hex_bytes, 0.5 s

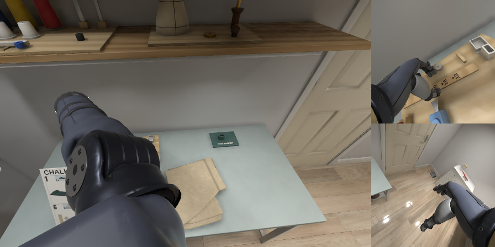R 568 129 -146, 0 100 0, 84 0 54, 96, tips 15 -12 123, 21 106 124, 4 106 125, -13 107 122, -28 104 102. L -398 756 574, 10 99 2, 14 0 -99, 41, tips 15 -19 124, 24 -75 125, 6 -75 125, -10 -40 66, -21 -39 60. Base. Head 57 45. Camera 1561, 0 70 71, 100 0 0

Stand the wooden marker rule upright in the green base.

8008008008008008000008008008008008008008008008008008008008008008007E88369407E67FB7E1948800800800800800800800800800800800800800800800800800800800800
